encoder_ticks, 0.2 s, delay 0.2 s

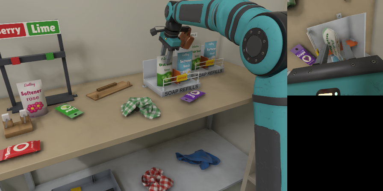R joints 8 12 80 7 71 77, 843 -88 164, 29 7 -95, 95 5 29, 39. Base. Camera -64 383 457, 84 -33 -43, -38 -93 -2
2143,2188,2962,2127,2857,2920,39,0,0,2048

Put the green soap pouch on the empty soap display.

2149,2132,2967,2127,2908,2920,39,0,0,2048
